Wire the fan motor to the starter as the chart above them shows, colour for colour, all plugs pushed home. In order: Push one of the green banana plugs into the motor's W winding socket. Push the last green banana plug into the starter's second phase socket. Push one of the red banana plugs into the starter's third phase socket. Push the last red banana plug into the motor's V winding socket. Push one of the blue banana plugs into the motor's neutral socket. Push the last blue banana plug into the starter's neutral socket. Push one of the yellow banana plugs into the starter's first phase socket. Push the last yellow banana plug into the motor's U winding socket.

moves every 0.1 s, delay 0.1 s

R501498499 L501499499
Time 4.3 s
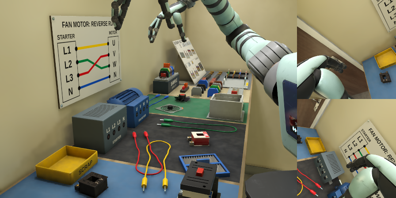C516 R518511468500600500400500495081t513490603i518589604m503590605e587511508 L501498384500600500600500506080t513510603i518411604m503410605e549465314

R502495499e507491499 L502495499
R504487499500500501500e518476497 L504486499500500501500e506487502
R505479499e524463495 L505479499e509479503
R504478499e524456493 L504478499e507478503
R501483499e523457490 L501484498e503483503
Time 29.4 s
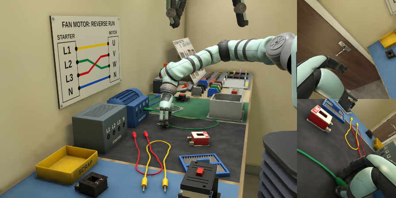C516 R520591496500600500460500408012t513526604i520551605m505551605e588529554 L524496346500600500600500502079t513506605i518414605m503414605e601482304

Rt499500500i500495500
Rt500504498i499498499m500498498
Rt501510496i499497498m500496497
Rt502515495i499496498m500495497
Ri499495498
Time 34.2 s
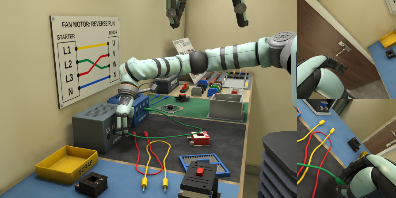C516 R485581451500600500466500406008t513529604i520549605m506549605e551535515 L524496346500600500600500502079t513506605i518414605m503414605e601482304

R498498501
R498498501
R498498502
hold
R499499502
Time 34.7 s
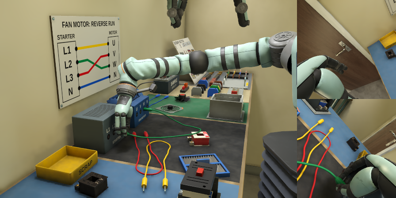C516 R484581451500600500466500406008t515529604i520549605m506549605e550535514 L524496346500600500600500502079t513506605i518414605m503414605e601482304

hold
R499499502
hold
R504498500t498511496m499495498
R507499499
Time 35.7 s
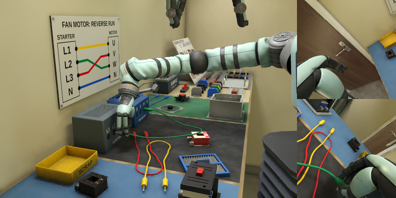C516 R485581451500600500466500406008t513529604i520549605m505549605e551535515 L524496346500600500600500502079t513506605i518414605m503414605e601482304

R500499499501505503500
R499498500
R498498501
R498498501
R498498501
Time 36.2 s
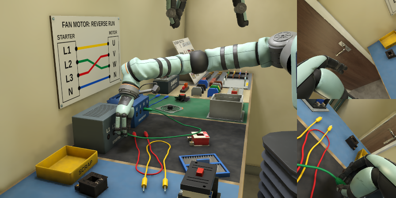C516 R484581451497600501462500407008t513529604i520549605m505549605e551535516 L524496346500600500600500502079t513506605i518414605m503414605e601482304

R498499502
R499499502
R500498501
hold
hold
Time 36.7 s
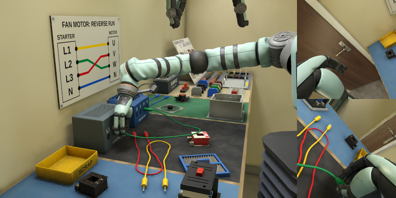C516 R483581451497600501462500407008t513529604i520549605m505549605e551535515 L524496346500600500600500502079t513506605i518414605m503414605e601482304

hold
R500499502t502522491i498489496m500490495
R499499503t504534480i497482491m499483490
R497498503t505538476i496480490m499481488
R496498503i498478489m498479488
R496498503500497501500
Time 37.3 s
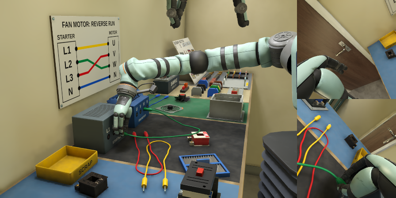C516 R482581452497600501462500407006t512531603i516549605m505549605e551535514 L524496346500600500600500502079t513506605i518414605m503414605e601482304

R496498503500495501500
R497499503500495500500
R497499503500495500500t502529484i498483492m499484491
R499499502t500511496i499494498m500494497
R501499501t499500500i498500500m500501500
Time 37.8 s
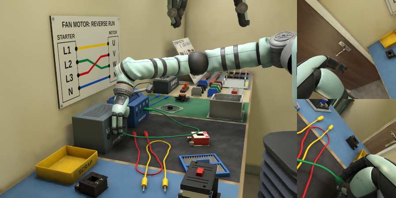C516 R481581453497600501470500405006t515531604i521549605m505549605e550536511 L524496346500600500600500502079t513506605i518414605m503414605e601482304

R502499500t499499500i496502500m500502500
R503498500500498500500t499499500i499502500m500502500
R506499499500493500500t499499500i499502500m500502500
R509499498499487499500t499498500i500502500m500503500
R510499497499484498500m500502500
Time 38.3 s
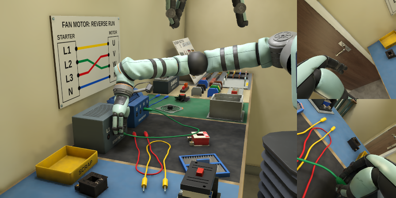C516 R482581452497600501475500403012t514528604i519552606m505551606e550536512 L524496346500600500600500502079t513506605i518414605m503414605e601482304

R510499497500484499500t499502501i501496500m500496500
R507499498500484499500t499504501i501494500m500494500
R504499500500485499500t499504500m500494499
R502499500500490499500t499506500i500494500m500494500
R501499501t500501500i500493500m500494500
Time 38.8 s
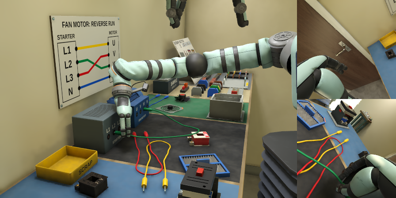C516 R485581451499600499505499400007t513529605i520549606m505548605e548537505 L524496346500600500600500502079t513506605i518414605m503414605e601482304

R501498501i500492499m500499500
R500498502t499501499i500492498
R499499503t501521493i497489496m499491495
R499499503t503536482i494483492m498483491
R497499503t505544471i492478487m498478486
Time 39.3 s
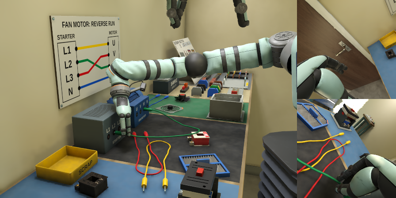C516 R485581451500600499508499400002t515530605i521544606m505545605e547536503 L524496346500600500600500502079t513506605i518414605m503414605e601482304

R496499503t505542471i492478487
R495499504m497477485
R494499505
R493499505t504539473
R494499504
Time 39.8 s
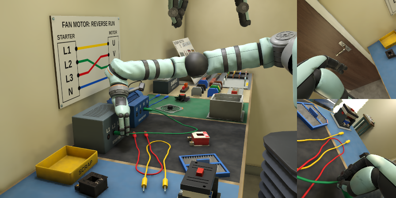C516 R484581452500600499508499400000t516534604i521544606m506546607e546536500 L524496346500600500600500502079t513506605i518414605m503414605e601482304

R495499504
R494499504
hold
R494500504
hold
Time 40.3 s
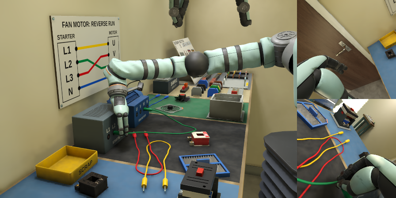C516 R483581452501600499508499400000t517535604i521544606m506547607e546535498 L524496346500600500600500502079t513506605i518414605m503414605e600482304

hold
R497500503t503538474i492478488
R500500502t500529483i494485492m498482488
R502500501t497508496i498500498m499497495
R503498501t496500500i498501499m500499498
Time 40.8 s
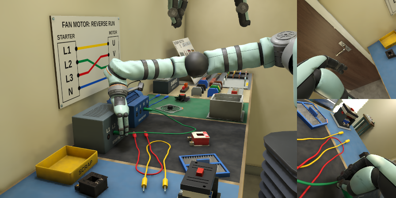C516 R483581452500600499508499400000t517535604i522544606m505547607e546536500 L524496346500600500600500502079t513506605i518414605m503414605e600482304

R504491503t496492500i498506499m500505499
R504483506500501501500t496486500i498511499m500510499e501491511
R505479509500505501500t497485500i498511499m500510499
R507481512500509500500t499493500i500506500m500506500
R507487512500513500500t500499500i500501500m500501500
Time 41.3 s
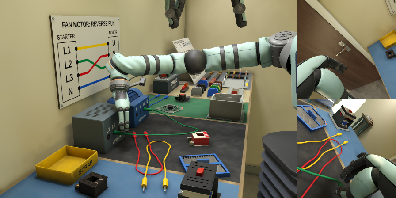C516 R485575455499600500503500400025t512521604i519558605m506558605e548532509 L524496346500600500600500502079t513506605i518414605m503414605e601482304

R506493511499516500500i501498500m500498500
R505497511499516499500
R505499510500516499500
R505501510500517500500t500501500
R505501510500517500500
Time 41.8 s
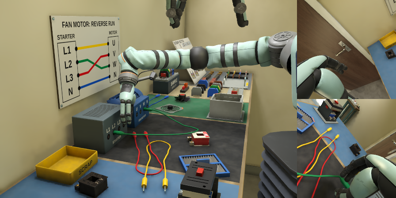C516 R487573460500600500476500403023t512521604i520557605m506557605e553532520 L524496346500600500600500502079t513506605i518414605m503414605e601482304

R505502510500516500500
R505502510500516500500
R505503510499516500500
R505504509500516500500
R504503509500515500500
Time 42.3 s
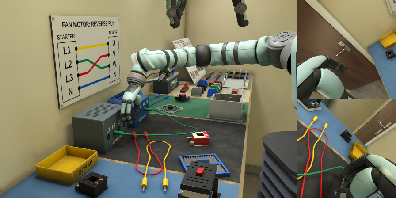C516 R489575465500600499447500415022t512522604i520557605m506557605e559531530 L524496346500600500600500502079t513506605i518414605m503414605e601482304

R504503510500514500500e506494509
R505506511500510500500e507496509
R506506513500505500500
R504503509
R502501503
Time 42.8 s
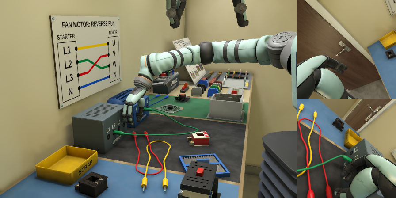C516 R491578471500600500430500429022t512522604i520557605m506557605e563529535 L524496346500600500600500502079t513506605i518414605m503414605e601482304

hold
hold
hold
hold
R500506501500501501500t500499500i500502500m500502500
R499514502
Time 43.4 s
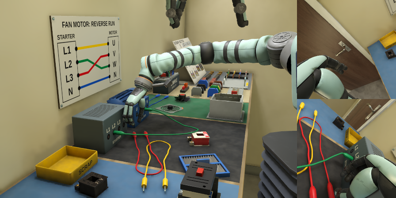C516 R492579472500600500430500429022t512522604i520557605m506557605e564530536 L524496346500600500600500502079t513506605i518414605m503414605e601482304

R499518502500501500500
R499520501
R499518501500501500500
R501515501t500501500i500498500m500498500
R503508501t501503500i499500500m500499500
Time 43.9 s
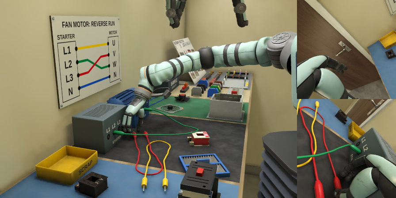C516 R490589472500600500428500430025t512521604i520558605m506558605e563534534 L524496346500600500600500502079t513506605i518414605m503414605e601482304

R503501501t501507499i499498500m500497500
R503499501t501500500i500501500m500500501
Rt501504499i500498500m500498499
Rt501508498i500495499m500495498
hold
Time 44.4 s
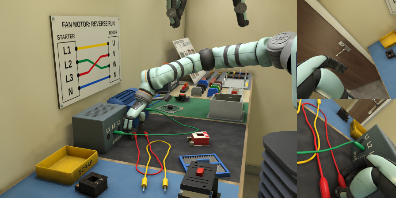C516 R491591473500600500428500430020t513524604i520558605m506556605e564535535 L524496346500600500600500502079t513506605i518414605m503414605e601482304

Rt501509498i499494499m500496499
Rt500506498
Rt500506498i499495499m499497499
Rt500506498i500494498m499496499
hold
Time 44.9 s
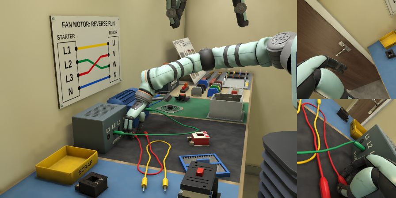C516 R491591473500600500428500430009t513531602i519554605m505552603e564535535 L524496346500600500600500502079t513506605i518414605m503414605e601482304

hold
R504498498t501507498i499495499
R506498495
R506498494
R506498494t501506498i499496499
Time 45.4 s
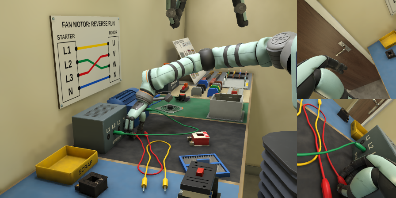C516 R492591472500600500428500430009t513531603i520553605m505551604e564535535 L524496346500600500600500502079t513506605i518414605m503414605e601482304

R505499497t500502500i500499500m500499500
R502499499500501500500t500499500i500501500m500501500
R501498500500506500500
R500498500500512500500
R499498500500514500500
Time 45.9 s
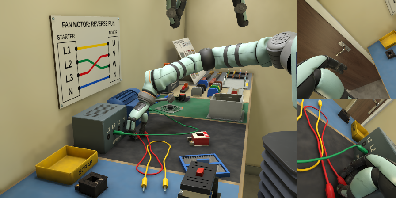C516 R494591470500600500424500435011t513529603i520554605m505552604e564535535 L524496346500600500600500502079t513506605i518414605m503414605e601482304

R500498499500513501500t500501500i500499500
R501499500500509501500m500499500
R501499500t500502500
Rt501502499
Rt500496501m501500501
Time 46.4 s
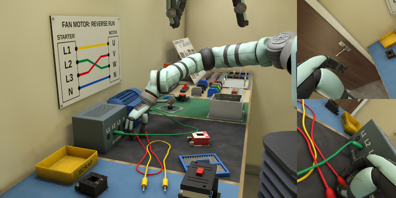C516 R493591470499600500414499449011t513530603i520554605m505552604e564535535 L524496346500600500600500502079t513506605i518414605m503414605e601482304

Ri500497500m501503501
hold
Ri500497501
Ri500496501
Ri500495500
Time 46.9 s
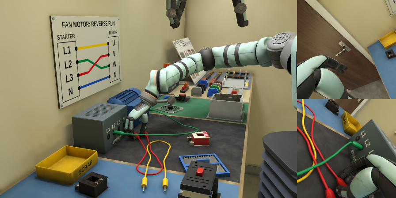C516 R493591470499600500414499448014t512526604i520551606m506554605e564535535 L524496346500600500600500502079t513506605i518414605m503414605e601482304

Ri500493499
hold
Rt501505499i499496499m500498500
Rt501511497i499496498m499496499
Rt502514496i498494497m499494498
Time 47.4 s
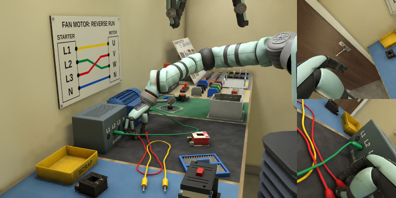C516 R493591470499600500414499448013t512525604i520547606m506554605e564535535 L524496346500600500600500502079t513506605i518414605m503414605e601482304

R501499501i499493497
Ri498491497
Ri498490497
Rm500497499
R501498500
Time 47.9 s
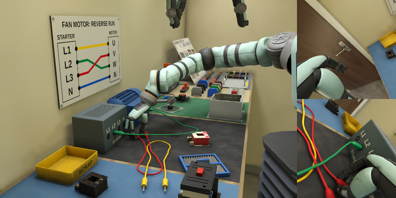C516 R493591470499600500414499448008t512529604i520548606m505551604e564535535 L524496346500600500600500502079t513506605i518414605m503414605e601482304

R501491498
R502483495500499500500
R502482494500493500500
R501485494500488500500
R501488495500485500500
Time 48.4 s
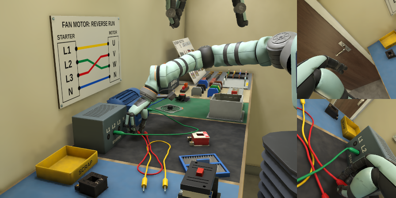C516 R493586468499600500417499445008t512529604i520547606m505550604e563532535 L524496346500600500600500502079t513506605i518414605m503414605e601482304

R501491495500483500500
R501492495500482500500
R501493494500482500500
R501494493499483500500
R501494493499483500500
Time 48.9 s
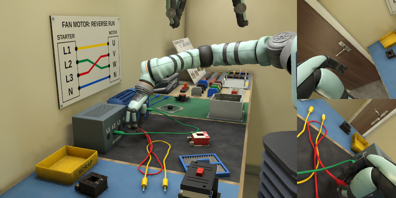C516 R493582465500600500441500419008t512529604i520547606m505550604e561532532 L524496346500600500600500502079t513506605i518414605m503414605e601482304

R502495493500483500500
R502496492500485500500
R502498488501490500500
R502499485501495500500t504511497
R501499491500498500500
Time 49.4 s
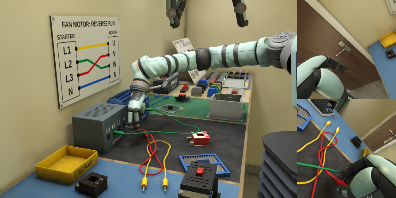C516 R493580460500600500463500407008t512529604i520547606m505550604e558534527 L524496346500600500600500502079t513506605i518414605m503414605e601482304

R501499497
hold
hold
R498499502500504500500
R495499502500508500500
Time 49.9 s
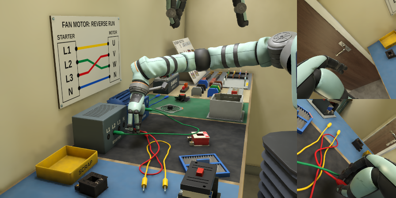C516 R493581457500600500464500407008t512529604i520547606m505550604e557534526 L524496346500600500600500502079t513506605i518414605m503414605e601482304

R494499502500506500500
R495499503
R495498503
R496498502
R497498502
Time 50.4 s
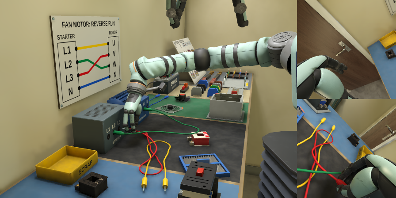C516 R490581459500600500457500410008t512529604i520547606m505550604e556534525 L524496346500600500600500502079t513506605i518414605m503414605e601482304

R498498501
R498498501
R498499501
R498499501
R498498502i498490495
